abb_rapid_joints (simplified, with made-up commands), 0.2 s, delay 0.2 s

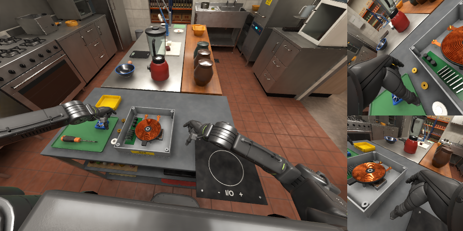R joints 33 40 -56 135 28 -74 73, 399 -22 152, -6 43 -90, 99 16 1, 56, tips 13 -8 104, 14 85 105, 5 36 63, -8 35 53, -18 34 47. L joints 95 86 -118 118 48 -42 53, 457 375 125, 0 0 -100, -100 0 0, 61, tips 12 11 103, 13 -88 104, 5 -37 63, -9 -34 55, -18 -34 49. Torso joints 821. Base. Head 6 52. Camera 128 9 625, 62 6 -78, 10 -99 0
T_ROB_R: MoveAbsJ [32.6,40.0,-56.0,135.0,27.8,-73.7,73.5], v10, fine, tool0;
T_ROB_R: g_MoveTo 56.0;
T_ROB_R: Set_thumb [13.3,-8.1,104.0];
T_ROB_R: Set_index [13.7,85.4,105.1];
T_ROB_R: Set_middle [4.6,35.6,63.4];
T_ROB_R: Set_ring [-8.3,34.8,53.2];
T_ROB_R: Set_little [-18.4,33.9,47.5];
T_ROB_L: MoveAbsJ [94.9,86.0,-118.2,118.1,48.1,-41.6,52.6], v10, fine, tool0;
T_ROB_L: g_MoveTo 60.9;
T_ROB_L: Set_thumb [12.5,10.9,102.9];
T_ROB_L: Set_index [13.1,-88.5,104.1];
T_ROB_L: Set_middle [5.2,-36.8,62.8];
T_ROB_L: Set_ring [-8.7,-34.2,55.2];
T_ROB_L: Set_little [-18.4,-33.6,49.3];
Set_torso [820.8];
Set_base [0.0,0.0,0.0];
Set_head [5.7,51.5];

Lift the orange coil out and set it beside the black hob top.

T_ROB_R: MoveAbsJ [35.5,34.7,-58.9,131.7,25.1,-78.0,75.8], v150, fine, tool0;
T_ROB_R: g_MoveTo 47.6;
T_ROB_R: Set_thumb [12.6,-0.1,104.4];
T_ROB_R: Set_index [12.9,75.2,105.0];
T_ROB_R: Set_middle [4.7,35.7,63.0];
T_ROB_R: Set_ring [-8.3,33.8,55.0];
T_ROB_R: Set_little [-17.5,32.9,49.8];
T_ROB_L: MoveAbsJ [94.7,85.0,-118.0,118.6,49.6,-40.9,54.1], v30, fine, tool0;
T_ROB_L: g_MoveTo 44.7;
T_ROB_L: Set_thumb [12.5,-5.1,103.9];
T_ROB_L: Set_index [12.1,-79.5,105.1];
T_ROB_L: Set_middle [5.2,-36.6,62.8];
T_ROB_L: Set_ring [-8.8,-34.3,54.7];
T_ROB_L: Set_little [-17.4,-32.6,50.3];
Set_base [-0.1,-0.1,0.0];
